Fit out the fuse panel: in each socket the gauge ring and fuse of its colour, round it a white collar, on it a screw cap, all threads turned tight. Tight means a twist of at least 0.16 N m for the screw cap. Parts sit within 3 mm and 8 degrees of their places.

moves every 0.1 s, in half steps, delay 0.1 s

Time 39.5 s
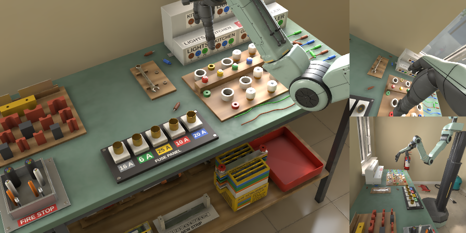C546 R512666499500600500480500598115t519487648i527625649m505626650r484626645e575666433

hold
B500500502
B500500505
B500500511
B500500517
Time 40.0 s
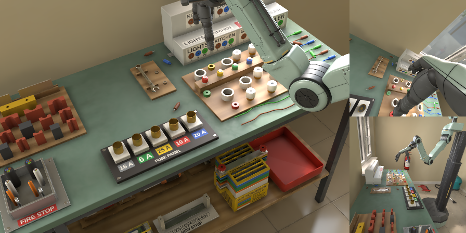C546 R510666497500600500479500598115t519487648i527625649m505626650r484626645e574666433

B500500523
R499500499 B500500528
B500500533
B500500537
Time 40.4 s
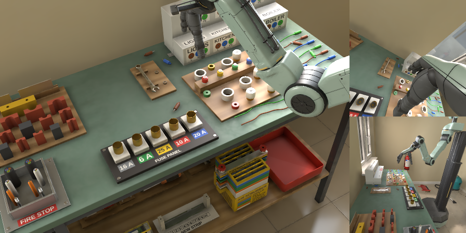C546 R500667486500600500471500596115t519487648i527625649m505626650r484626645e569666427

R499500499 B500500541
B500500546
B500500550
B500500554
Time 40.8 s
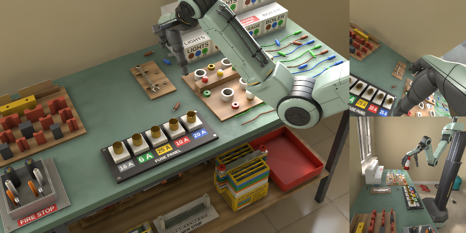C546 R485667465500600500458500591115t519487648i527625649m505626650r484626645e562666417

B500500557
R501498499 B500500560
B500500562
B500500565
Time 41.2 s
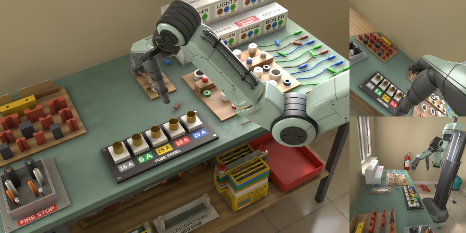C546 R471666436500600500442500581115t519487648i527625649m505626650r484626645e555666402

B500500567
R500500500 B500500568
B500500568
B500500569
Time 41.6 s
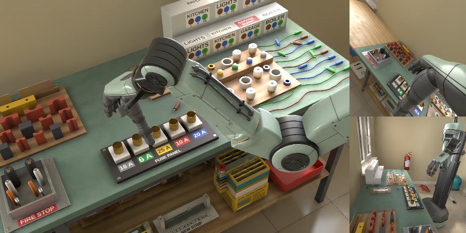C546 R461666400500600500426500568115t519487648i527625649m505626650r484626645e551666384

B500500569
R501500499 B500500569
B500500567
B500500566
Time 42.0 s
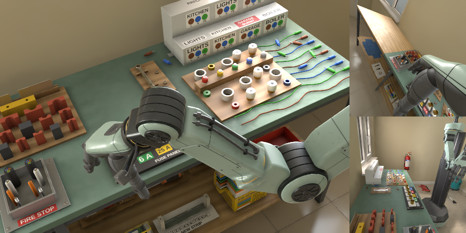C546 R459667361500600500414500550115t519487648i527625649m505626650r484626645e550666365

B500500564
B500500563
B500500560
B500500556
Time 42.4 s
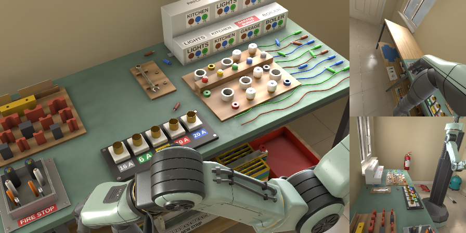C546 R465667327500600500406500533115t519487648i527625649m505626650r484626645e553666348

B500500553
R500500503 B500500550
B500500546
B500500541
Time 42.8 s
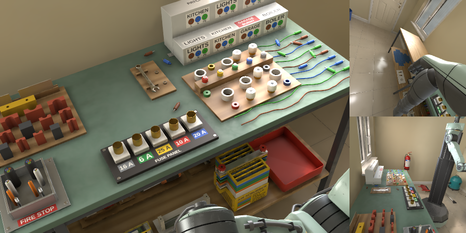C546 R474667301500600500402500518115t519487648i527625649m505626650r484626645e558667336

B500500536
R499498501 B500500531
B500500526
R499500501 B500500521
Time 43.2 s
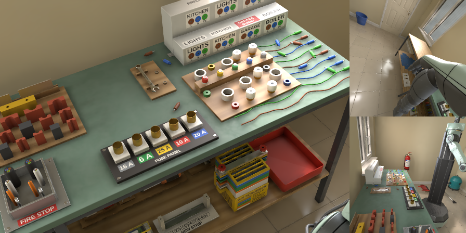C546 R482666285500600500400500508115t519487648i527625649m505626650r484626645e562666328

B500500516
R500500503 B500500511
hold
B504500501
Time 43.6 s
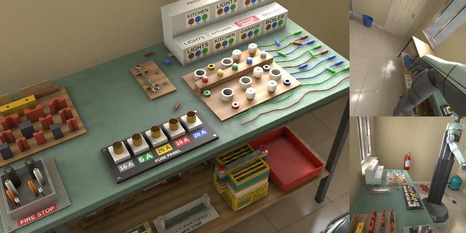C546 R485666280500600500400500504115t519487648i527625649m505626650r484626645e563666325

R499500501 B513500500
B526500500
B537500499
B545500499
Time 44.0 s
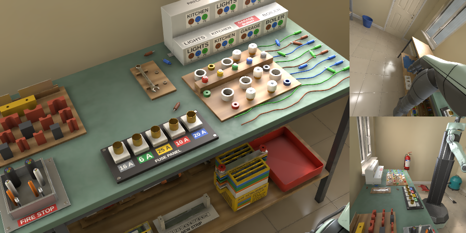C546 R475666281499600500400499504115t519487648i527625649m505626650r484626645e553667326

B551500500
B555500500
B555500500
B552500500
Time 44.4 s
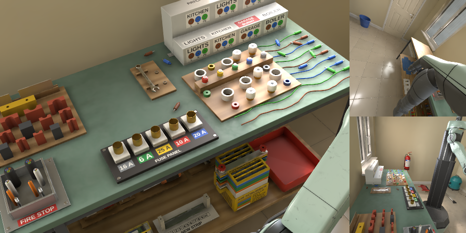C546 R451666282500600500400500504115t519487648i527625649m505626650r484626645e530666327

B547500500
B540500500
B530500500
B518500500
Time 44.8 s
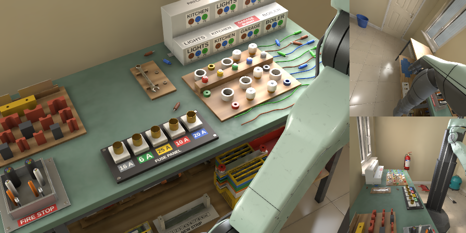C546 R432667283500600500400500504115t519487648i527625649m505626650r484626645e512666328

hold
B501500496
B500500490
B500500482
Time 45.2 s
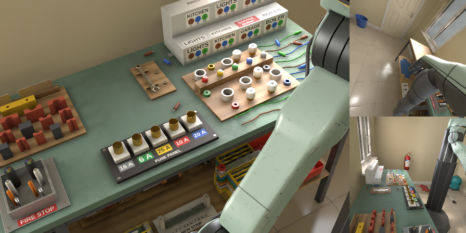C546 R430666284500600500400500506115t519487648i527625649m505626650r484626645e509666329

B500500476
B500500469
R500498503 B500500464
B500500458
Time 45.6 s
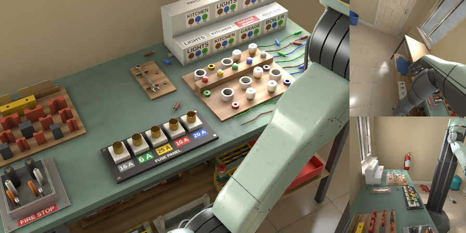C546 R422667299500600500401500515115t519487648i527625649m505626650r484626645e505666336

B500500453
B500500448
B500500445
R500500503 B500500441
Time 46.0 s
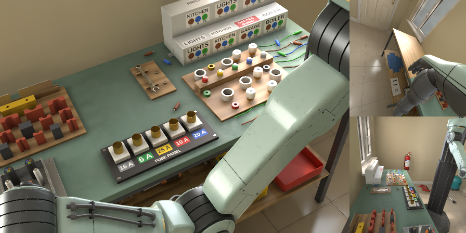C546 R412667326500600500405500530115t519487648i527625649m505626650r484626645e500666349

B500500438
B500500435
B500500434
B500500433
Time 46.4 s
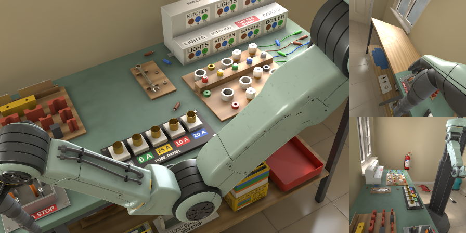C546 R406666361500600500412500548115t519487648i527625649m505626650r484626645e497666366

B500500432
B500500432
B500500434
B500500436
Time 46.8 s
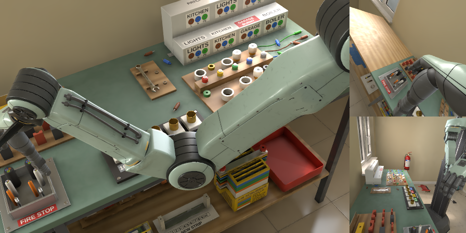C546 R407666398500600500424500565115t519487648i527625649m505626650r484626645e497666385

B500500438
B500500441
B500500445
B500500449
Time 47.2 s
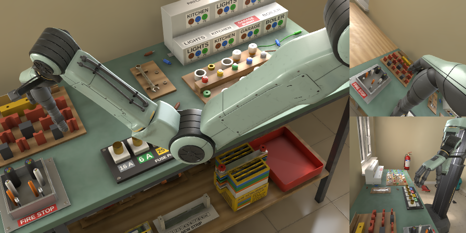C546 R414666430500600500437500578115t519487648i527625649m505626650r484626645e500666400

B500500453
B500500458
R500500497 B500500464
B500500471
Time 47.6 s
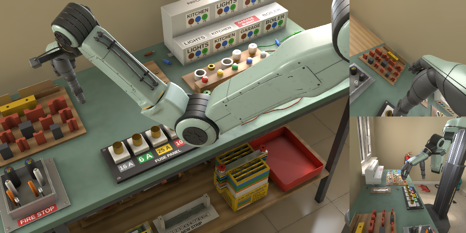C546 R423666452500600500448500586115t519487648i527625649m505626650r484626645e504667411

B500500477
B500500483
R499500499 B500500490
hold
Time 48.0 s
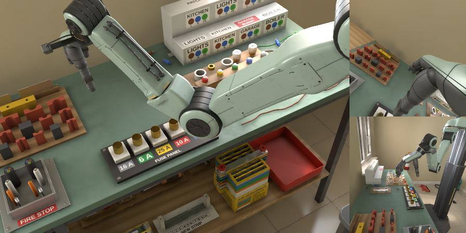C546 R427667460500600500453500588115t519487648i527625649m505626650r484626645e506667415

hold
B500500500
hold
Ri501500500m501500500r500488501
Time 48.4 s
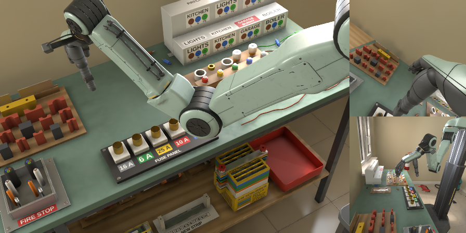C546 R427667460500600500453500588115t519487648i527625649m505626650r484626645e506666415

Ri502500500m502500500r500451492
Ri503500500m502500500r502430465
Rm502500500r503442438
Rr503474446
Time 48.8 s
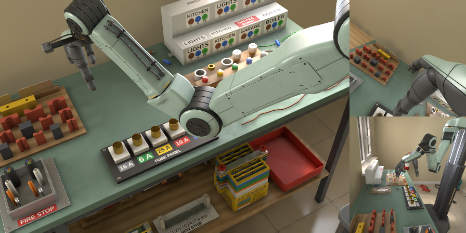C546 R427667460500600500453500588115t519487647i530625649m507626650r486553609e506666415

hold
Rr500500492
hold
R500496500
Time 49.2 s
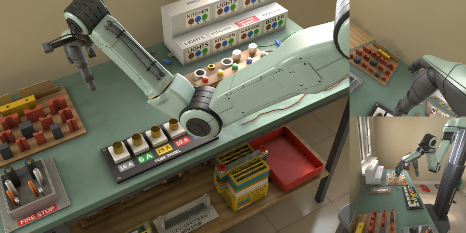C546 R427667460500600500453500588115t519487647i530625649m508626650r486548580e506666415

R500486500e500486500
R500472500e500470500
R500458500e500460500
R501450499e496456502
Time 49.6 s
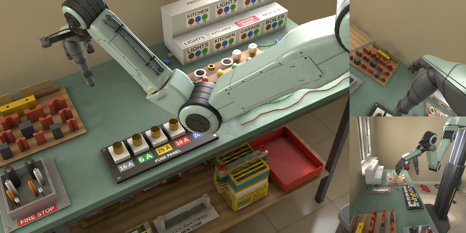C546 R427661460500600500453500588115t519487647i530625649m508626650r487548580e506661415

R501450499e496456502
R500458500e499458501
R500462500e501460501
R501462501e501460501
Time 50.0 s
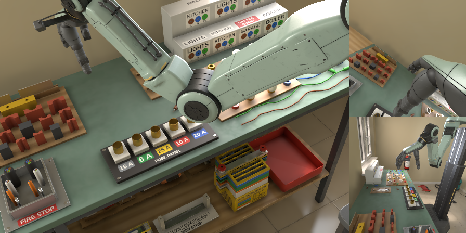C546 R427651460500600500453500588115t519487647i530625649m508626650r487548580e506651415

R501458501e500458500
R500458500e500458500
R500458500e500458500
R500458500e500458500
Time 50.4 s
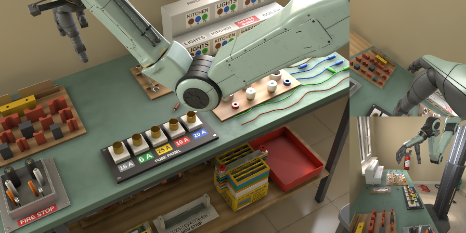C546 R427641460500600500453500588115t519487647i530625649m508626650r487548580e506642416

R500458500e500458500
R500464500e503462500
R500476500e507470498
hold
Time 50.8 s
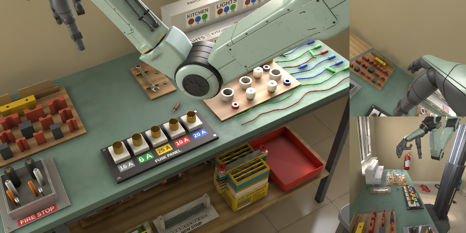C546 R427634460500600500453500588115t519487647i530625649m508626650r487548580e506634415

hold
hold
hold
hold
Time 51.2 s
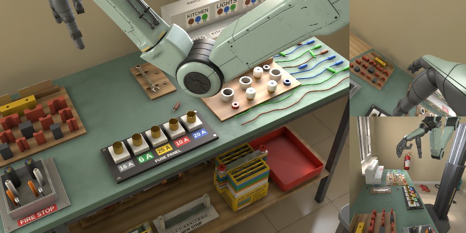C546 R427634460500600500453500588115t519487647i530625649m508626650r487548580e506634415

R506502503t500502501i500496501m500498500
R510510507t500505501i500492501m500495500
R522528520500504500500t500508501i500490500m500492500
R537546534500506500500t500510501i500490500m500490500
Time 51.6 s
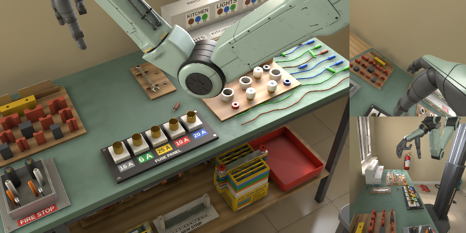C546 R430637462500600500454500589108t520491648i530616650m508621650r487548580e509636416

R557564550500508500500t500510501i500491500m500489500
R574576567500510500500t500506500i500490500m500489500
R589582578500512500500t500504498i500490500m500489500
R595584583500512500500t500503498i500489500m500490500
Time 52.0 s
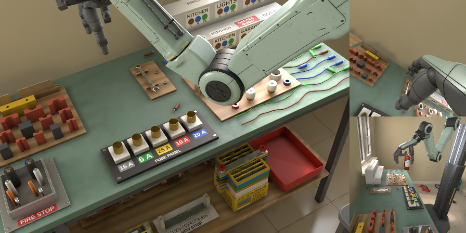C546 R445653477500600500461500592084t520502649i530603650m508606650r487548580e523645419

R595584583500512500500t500506500i500489500m500490500
R595582583500514500500t500509500i500489500m500490500
R595582583500514500500t500510500i500490500m500489500
R596584584503514500500t500511500i500490500m500489500
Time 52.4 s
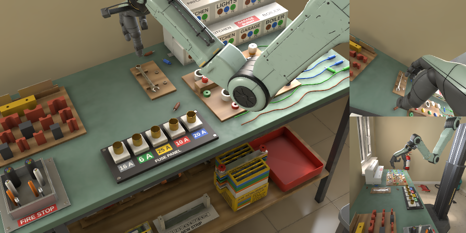C546 R466671496500600499470501595061t520511649i530589650m508593650r487548580e539653421

R595584586503514500500t500511500i500495500m500489500
R595584586501512499500t500511500i500495500m500495500
R593582585501512499500t500511500m500495500
R595582583503514500500t500502500i500499500m500499500
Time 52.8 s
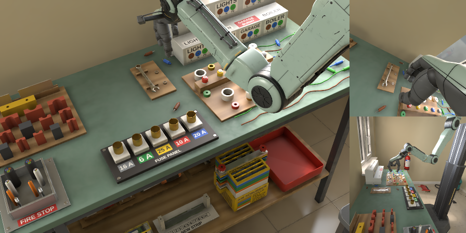C546 R486690515500600499479501598039t520525649i530582650m508583650r487548580e550655423

R595574583503514500500t500506499i500495499m500494499r500501498
R595562583503514500500t500501500i500499500m500499500r500500499
R591548582503512500500t500504500
R583540578501512499500t500506499i500498499m500498499
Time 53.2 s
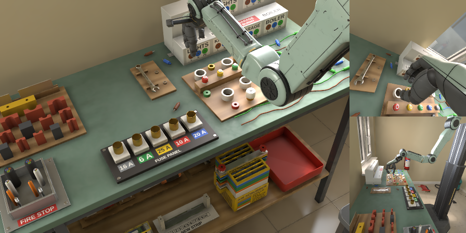C546 R507705533500600499489501599033t520528649i530580650m508580650r487548579e555655429

R567542563501510499500t501514497i500494498m500494498r500500497
R551550548503508500500t500501500i500501500m500501500r500500501
R532554530
R515548516r500500502
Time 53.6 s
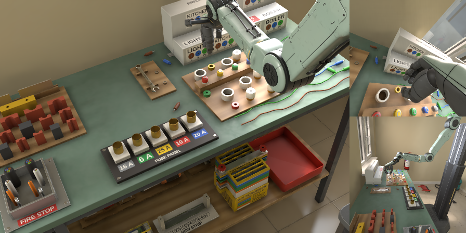C546 R519716545500600499495501600027t520534648i530579649m508580649r487548579e557652436

R503534506
R499516501
hold
R499500501
